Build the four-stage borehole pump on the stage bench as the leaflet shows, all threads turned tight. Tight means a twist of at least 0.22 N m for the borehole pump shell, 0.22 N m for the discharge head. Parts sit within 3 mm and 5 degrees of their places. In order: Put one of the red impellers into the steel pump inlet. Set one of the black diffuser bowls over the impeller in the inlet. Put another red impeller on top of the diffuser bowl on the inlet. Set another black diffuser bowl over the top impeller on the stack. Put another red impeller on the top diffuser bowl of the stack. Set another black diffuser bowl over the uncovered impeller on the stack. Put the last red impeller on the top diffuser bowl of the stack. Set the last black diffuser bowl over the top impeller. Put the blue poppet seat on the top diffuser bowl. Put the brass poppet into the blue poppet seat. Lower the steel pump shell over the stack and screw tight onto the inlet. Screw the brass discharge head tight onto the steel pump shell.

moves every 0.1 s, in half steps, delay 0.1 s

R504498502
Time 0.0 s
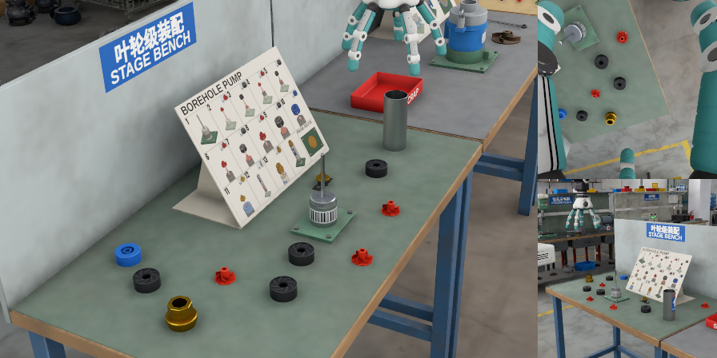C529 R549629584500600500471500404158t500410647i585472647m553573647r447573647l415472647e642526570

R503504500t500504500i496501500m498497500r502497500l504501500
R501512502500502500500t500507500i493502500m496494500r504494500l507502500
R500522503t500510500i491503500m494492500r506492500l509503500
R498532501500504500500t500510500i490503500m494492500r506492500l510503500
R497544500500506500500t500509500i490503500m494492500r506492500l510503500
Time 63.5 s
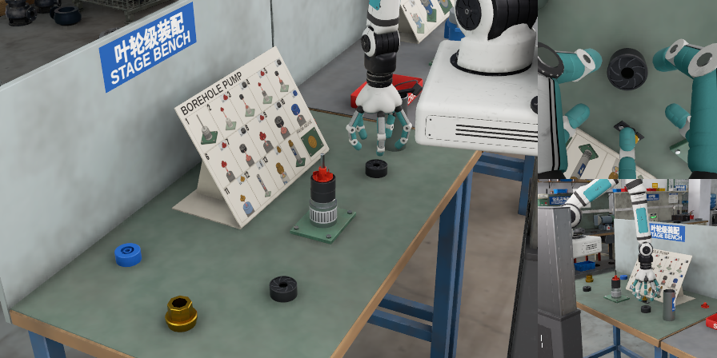C529 R556718673499600500441499419083t500450647i547485646m529540646r471540647l454485646e566557653

hold
hold
R500498497
R499500496
hold
hold
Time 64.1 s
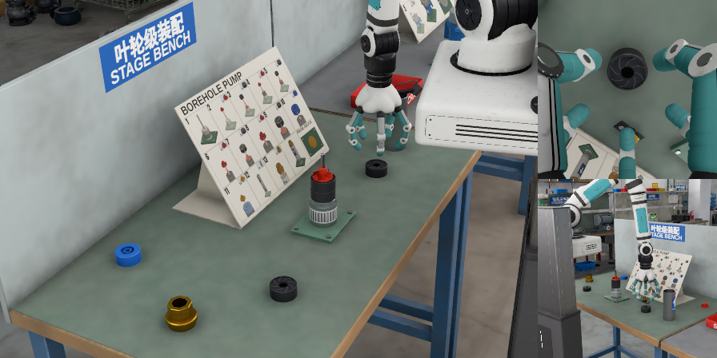C529 R555719673499600500441500419083t500450647i547485646m529540646r471540647l454485646e566557653

hold
R502510499t500503500i497501500m498498500r502497500l503501500
R502524499t500505500i496501500m497496500r503496500l504502500
R503536500t500505500l504502500
R503544500t500505500i496501500m497496500r503496500l504502500
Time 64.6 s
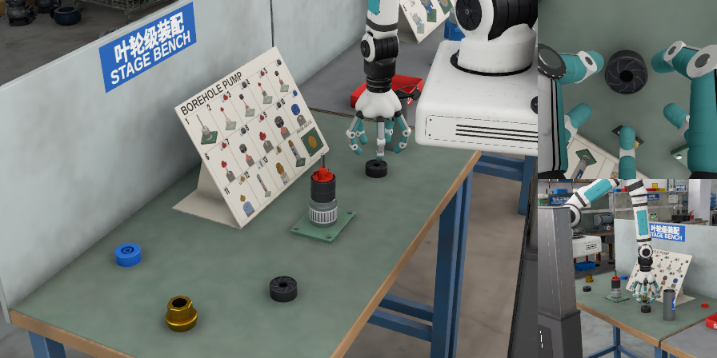C529 R555722673499600500441500419077t500454647i545485646m527537647r473537647l456486646e565559654

R503544497t500505500i496502500m497496500r503496500l505501500
R502540499t500505500i496502500m497496500r503496500l505501500
R502530499t500505500i496501500m497496500r503496500l504501500
R502522499t500505500i496501500m497496500r503496500l504502500
R500512497t500505500i496501500m497496500r503496500l504502500
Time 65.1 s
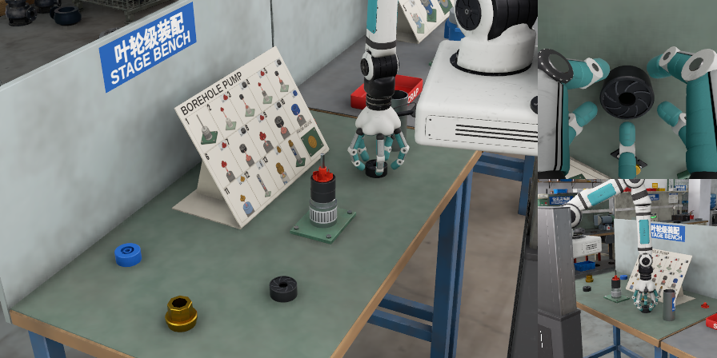C529 R555733673500600500441500419063t500461647i539487646m523532646r477532647l462488646e562569660

Rt500505500i496501500m497496500r503496500l504501500
Rt500505500i496501500m497496500r503496500l504501500
Rt500505500i496501500m497496500r503496500l504501500
Rt500502500i496501500m497496500r503496500l504501500
Rt500499500i496501501m499500500r500500499l504501500
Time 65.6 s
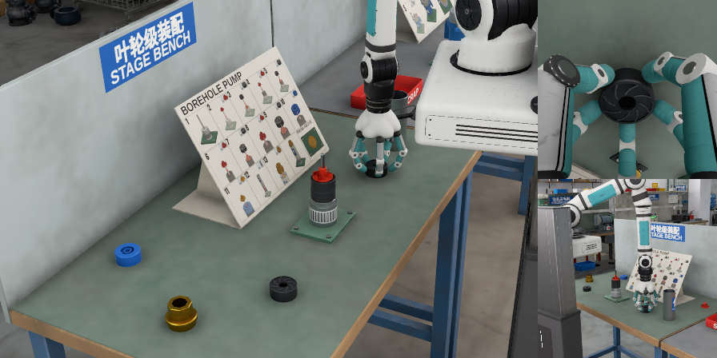C529 R555734673499600500441500419051t500467647i534489646m520527647r480527647l467489647e562571661

Ri496502501r500501500l499500500
Rt500500499i499501500m500501499l500500499
Rt500506498i495502498m495493498r505493498l506502498
Rt500510496i490503495m492488495r509488495l513504495
Rt500513496i485505493m489485493r511485493l517505494
hold
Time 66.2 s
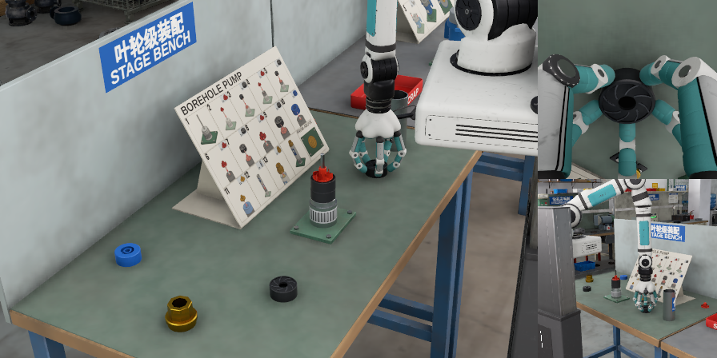C529 R555734673499600500441500419049t500468646i531490646m519526647r481527647l469490646e562571661

Rl515505494
hold
R502494499
R502478499
R499460496500502500500
